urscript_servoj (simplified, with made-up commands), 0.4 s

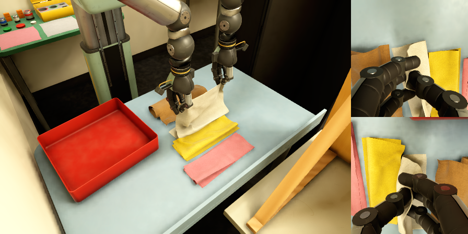R joints 105 2 -128 94 -51 12 -6, 493 1 147, 0 0 -100, -99 -13 0, 0, tips 0 -6 145, 23 -4 145, 0 9 149, -23 -4 145. L joints 104 37 -127 111 -62 -1 -32, 474 224 153, 0 5 -100, 98 -21 -1, 0, tips 0 7 145, 23 4 144, 0 -9 150, -23 4 144. Torso joints 819. Base. Camera 984 -375 714, -58 41 -70, 60 80 -2
right: servoj([1.8260, 0.0262, -2.2395, 1.6414, -0.8982, 0.2090, -0.1029])
right: rq_move(255)
right: set_thumb([0.000, -0.006, 0.145])
right: set_index([0.023, -0.004, 0.145])
right: set_middle([0.000, 0.009, 0.149])
right: set_ring([-0.023, -0.004, 0.145])
left: servoj([1.8176, 0.6512, -2.2148, 1.9440, -1.0853, -0.0097, -0.5503])
left: rq_move(255)
left: set_thumb([0.000, 0.007, 0.145])
left: set_index([0.023, 0.004, 0.144])
left: set_middle([0.000, -0.009, 0.150])
left: set_ring([-0.023, 0.004, 0.144])
set_torso([0.819])
set_base([0.000, 0.000, 0.0000])

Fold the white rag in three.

right: servoj([1.7687, 0.0211, -2.2495, 1.7050, -0.8829, 0.1125, -0.0487])
right: set_thumb([0.000, 0.004, 0.140])
right: set_middle([0.000, -0.003, 0.144])
right: set_ring([-0.023, -0.005, 0.145])
left: servoj([1.7186, 0.6906, -2.1864, 2.0043, -1.0898, -0.1248, -0.5274])
left: set_thumb([0.000, -0.003, 0.140])
left: set_index([0.023, 0.003, 0.144])
left: set_middle([0.000, 0.005, 0.144])
set_torso([0.821])
